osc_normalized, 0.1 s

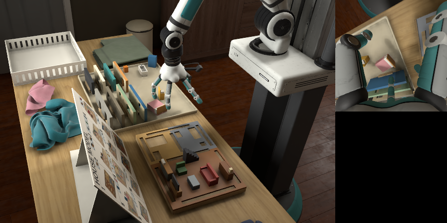R 421 -68 103, -9 -1 -100, 97 24 -9, 134, tips 0 -75 147, 113 -37 129, 44 61 147, -44 61 147, -111 -36 131. Base. Camera 920 954 867, -34 -73 -60, -92 40 3

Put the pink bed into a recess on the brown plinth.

[-0.008, -0.101, -0.047, -0.005, 0.014, 0.022, -0.83, 0.000, 0.000, 0.000, 0.000, 0.000, 0.000, 0.000, 0.000, 0.000, 0.000, 0.000, 0.000, 0.000, 0.000, 0.000, 0.000, 0.000, 0.000]
